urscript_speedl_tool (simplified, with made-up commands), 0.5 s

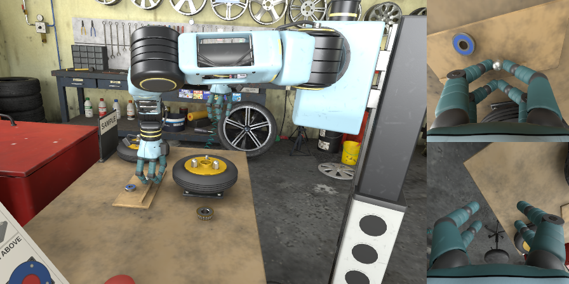R 36 256 1047, 0 100 0, -49 0 -87, 58, tips 18 -37 131, 19 37 131, -19 37 131, -19 -37 131. L -167 399 753, 0 100 0, 28 0 96, 10, tips 18 13 129, 19 -13 130, -19 -5 126, -19 5 127. Base. Camera 426, 2 34 94, 100 -5 0

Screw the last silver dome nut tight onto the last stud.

right: speedl(in_tool([0.000, 0.000, 0.000, 0.00, 0.00, 0.00]), a=5)
right: rq_move(122)
right: set_thumb([0.000, 0.000, 0.000])
right: set_index([0.000, 0.000, 0.000])
right: set_middle([0.000, 0.000, 0.000])
right: set_ring([0.000, 0.000, 0.000])
left: speedl(in_tool([-0.053, 0.044, -0.118, 0.00, 0.01, -1.05]), a=5)
left: rq_move(255)
left: set_thumb([0.000, 0.007, 0.007])
left: set_index([0.000, -0.010, 0.010])
left: set_middle([0.000, -0.011, 0.009])
left: set_ring([0.000, 0.009, 0.010])
set_base([0.000, 0.000, 0.000])
